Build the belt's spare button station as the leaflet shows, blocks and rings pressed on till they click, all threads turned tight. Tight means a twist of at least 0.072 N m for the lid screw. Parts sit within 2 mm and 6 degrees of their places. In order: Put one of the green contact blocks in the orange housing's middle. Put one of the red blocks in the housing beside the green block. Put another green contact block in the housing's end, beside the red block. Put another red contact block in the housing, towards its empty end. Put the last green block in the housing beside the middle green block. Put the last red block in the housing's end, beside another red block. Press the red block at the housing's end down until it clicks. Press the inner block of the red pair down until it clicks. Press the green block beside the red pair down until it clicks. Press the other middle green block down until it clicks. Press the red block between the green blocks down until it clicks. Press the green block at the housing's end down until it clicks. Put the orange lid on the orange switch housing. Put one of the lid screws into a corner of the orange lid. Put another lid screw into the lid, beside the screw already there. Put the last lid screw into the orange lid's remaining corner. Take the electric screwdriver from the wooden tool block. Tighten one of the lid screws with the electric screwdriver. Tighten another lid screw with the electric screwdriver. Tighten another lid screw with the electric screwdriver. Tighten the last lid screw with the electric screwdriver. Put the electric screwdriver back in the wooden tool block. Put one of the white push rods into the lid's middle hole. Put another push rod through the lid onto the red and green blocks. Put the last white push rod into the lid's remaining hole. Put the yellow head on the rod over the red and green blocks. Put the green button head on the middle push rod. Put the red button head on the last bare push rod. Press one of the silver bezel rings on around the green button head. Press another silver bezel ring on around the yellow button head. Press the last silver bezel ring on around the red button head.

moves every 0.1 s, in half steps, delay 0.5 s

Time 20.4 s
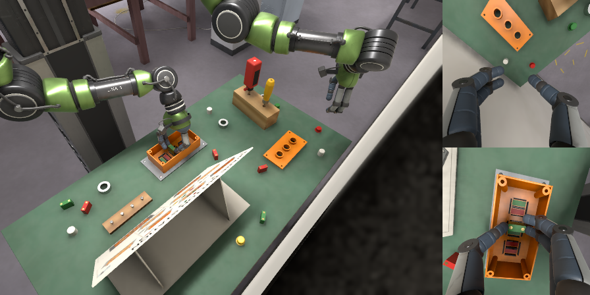C553 R467679387478596480412490547026t500478644i512520646m488521646e387608369 L594637403500600500508500600040t500529645i512472646m488472646e513582420

Rt500488502m500515502
Rt500487502m500516502
Rt500486502m500518502
Rt500485502m500519502
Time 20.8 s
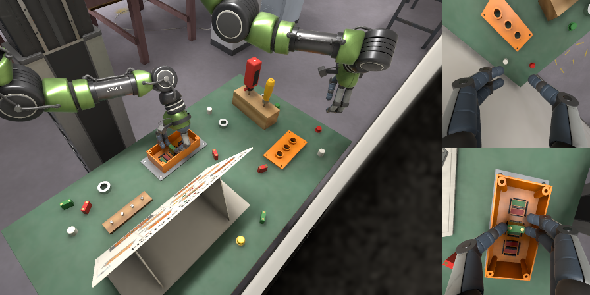C553 R467679387478596480412490547031t500476644i512527646m488521645e387608369 L594637403500600500508500600040t500529645i512472646m488472646e513582420

Rt500484502m500520502
Rt500483502m500522502
Rt500482502m500523502
Rt500481502m500524502
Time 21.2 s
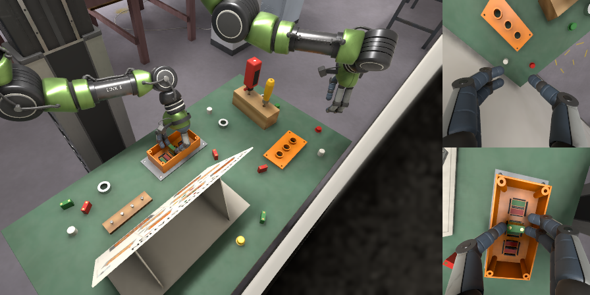C553 R467679387478596480412490547032t500475645i512527647m488521645e387608369 L594637403500600500508500600040t500529645i512472646m488472646e513582420

Rt500480502m500525502
Rt500479501m500526502
Rt500478501m500527502
Rm500528502
R500498498t500477501m500530502
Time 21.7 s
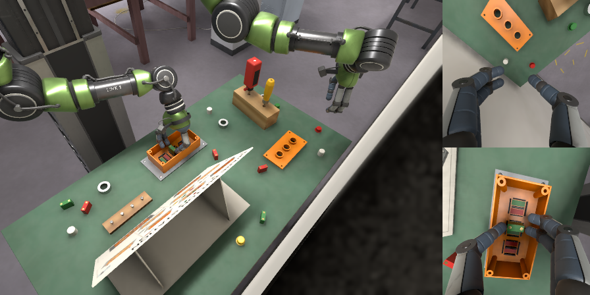C553 R467679387478596481412490547034t500474645i512527647m488522645e387608369 L594637403500600500508500600040t500529645i512472646m488472646e513582420

R500488498t500476501m500531502
R498466498t500475501i500502500m500532501
R495444494t500476501m500530501
R480446482500508500500m500526500
R455472459500520500500m500503500
R422498430500536500500t500512500m500482500
R391508406498550500500t500519500m500477500
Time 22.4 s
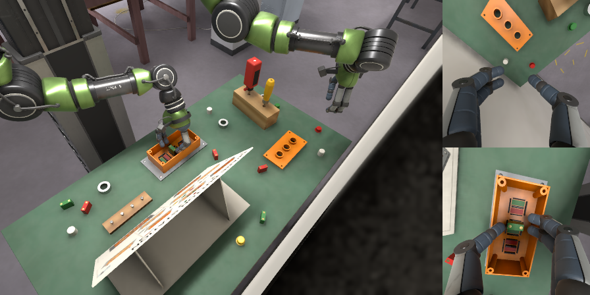C553 R467676387478596481412490547043t500469645i512528647m488530647e387608369 L594637404500600500508500600040t500529645i512472646m488472646e513582420

R375508390498558500500t500518499m500483499
R370506386498558500500t500510499m500491499
R372504388498558500500
R375504390498556500500
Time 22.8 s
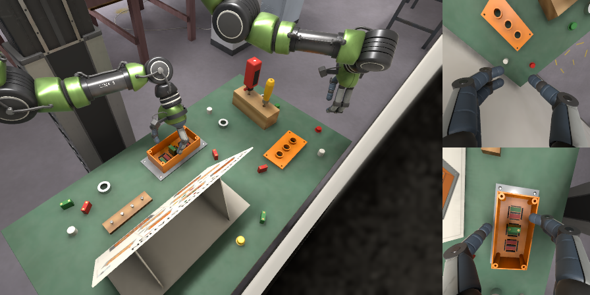C553 R461670381476596483418490556070t500451646i512529647m488547648e381609366 L595638403500600500508500600040t500529645i512472646m488472646e513582420

R375504390498558500500
R372506388498558500500
R377506393498556500500
R388504404498550502500
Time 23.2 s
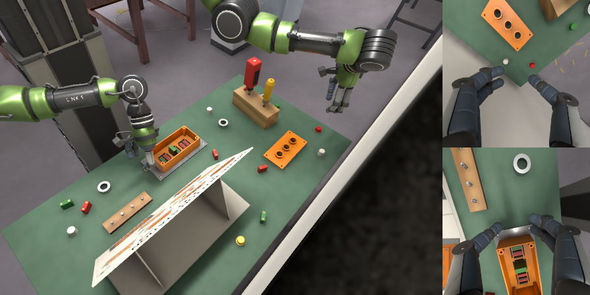C553 R437672360472596493445490583044t500469645i512529647m488530647e361607361 L594637403500600500508500600040t500529645i512472646m488472646e513582420

R418506431498536502500
R455512463
R485516488
R498512498498500500500
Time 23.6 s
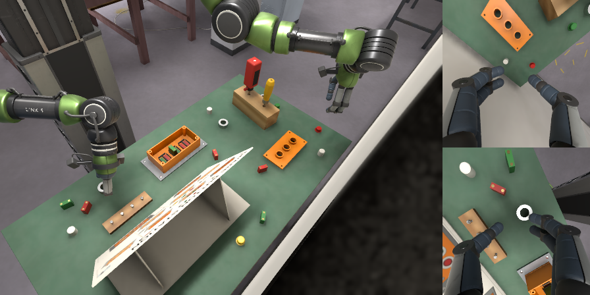C553 R419672343471596502472489595043t500469645i512529647m488530647e345603368 L594637403500600500508500600040t500529645i512472646m488472646e513582420

hold
hold
R498500500
hold
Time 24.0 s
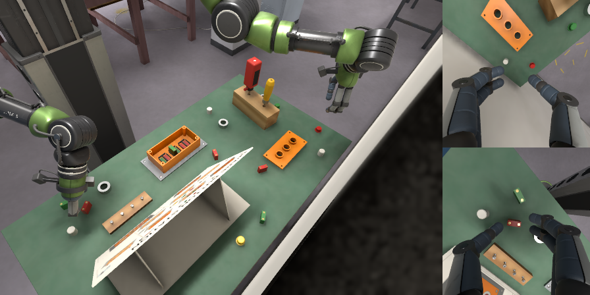C553 R408675335471595507488490599043t500469645i512529647m488530647e343601378 L594637403500600500508500600040t500529645i512472646m488472646e513582420

hold
hold
hold
hold
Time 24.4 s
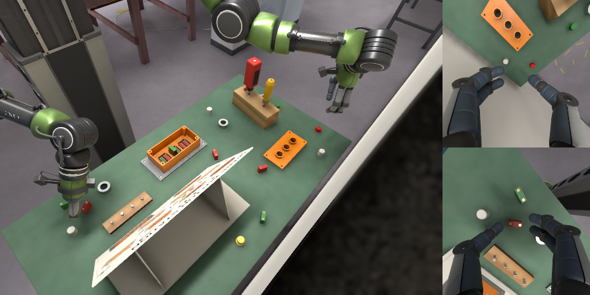C553 R408675335471596506488490599043t500469645i512529647m488530647e343601377 L594637403500600500508500600040t500529645i512472646m488472646e513582420

R498504500
R498512498
R496528498500502500500
R496540498
R498538500
R498526500
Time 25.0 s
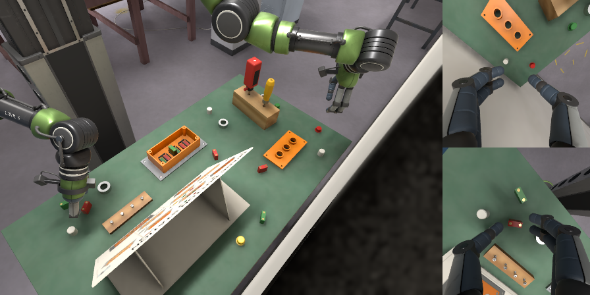C553 R409675334471596506487490599043t500469645i512529647m488530647e343601377 L594637403500600500508500600040t500529645i512472646m488472646e513582420

R498514500
hold
hold
hold
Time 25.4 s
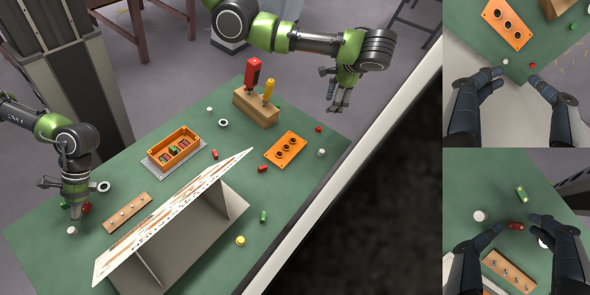C553 R408681334471595506488490599043t500469645i512529647m488530647e344602377 L594637403500600500508500600040t500529645i512472646m488472646e513582420

Rt500508500i500491500m500491500
Rt500512500i500488500m500487500
Rt500506500i500495500m500495500
Rt500504499i500497499m500497499
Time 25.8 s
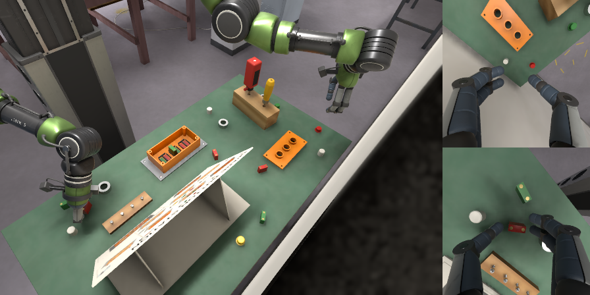C553 R408683334471596506488490599043t500469645i512529647m488530647e345602377 L594637403500600500508500600040t500529645i512472646m488472646e513582420

Rt500503499i500498499m500497499
Rt500504499i500497499m500496499
hold
Rm500496499
hold
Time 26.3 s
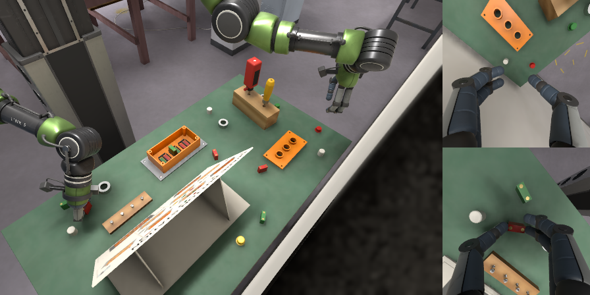C553 R408683334471596506488490599027t500478645i512521646m488522647e345602377 L594637403500600500508500600040t500529645i512472646m488472646e513582420

hold
R498486500
R498472500
R505454506500498498500
R516446516500492500500
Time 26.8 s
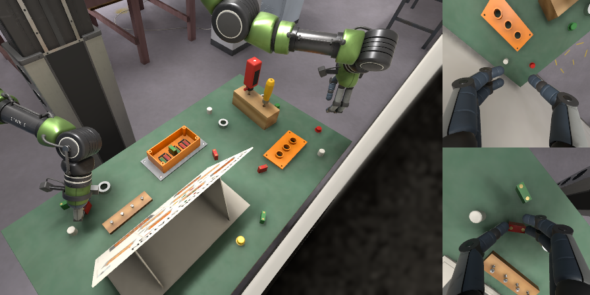C553 R408683334471596506488490599024t500479645i512519646m488522647e345602377 L594637403500600500508500600040t500529645i512472646m488472646e513582420

R545458543500482500500
R576476570500468500500
R605482595500450500500
R621478607502434500500
R626472612502424500500
